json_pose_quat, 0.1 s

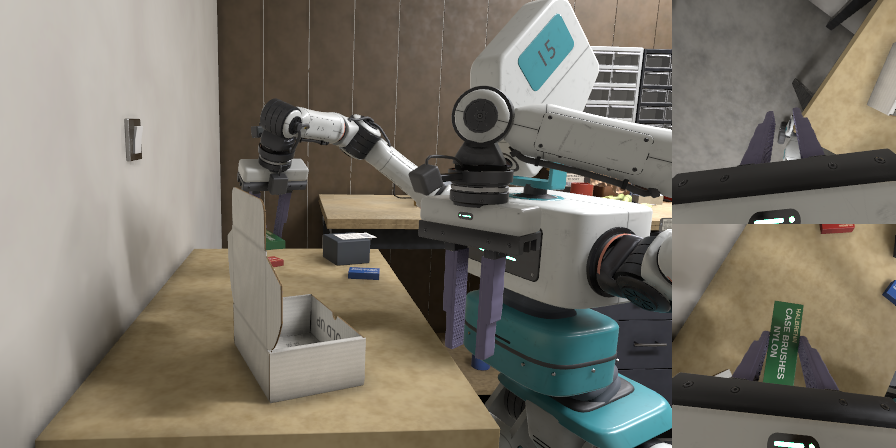R 507 -301 184, 2 -41 -91, -100 -3 0, 47. L 420 280 162, 0 0 -100, 34 -94 0, 30. Base. Camera 796 754 404, -39 -90 -18, -92 39 2
{"right": {"position": [0.507, -0.301, 0.184], "rotation": [0.146, 0.702, -0.680, 0.152], "gripper": 0.047}, "left": {"position": [0.420, 0.280, 0.162], "rotation": [0.002, -0.985, -0.174, 0.000], "gripper": 0.030}, "base": [0.000, 0.000, 0.000]}

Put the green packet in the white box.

{"right": {"position": [0.495, -0.244, 0.167], "rotation": [0.143, 0.700, -0.684, 0.149], "gripper": 0.044}}
